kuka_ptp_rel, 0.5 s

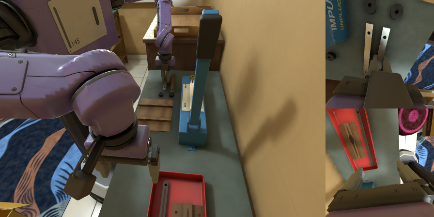R joints 126 64 48 107 -51 -92 -43, 482 -328 196, 0 0 -100, -96 -29 0, 94. L joints 98 75 44 136 -97 -74 14, 307 262 26, 0 0 -100, -96 -29 0, 15. Torso joints 770. Base. Camera 624 -451 524, -32 67 -67, 91 40 -4

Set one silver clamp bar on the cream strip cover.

L: PTP_REL {A1 1.45, A2 1.02, A3 0.20, A4 0.99, A5 1.73, A6 -1.63, A7 -0.12}
L: GRIP(9.4)
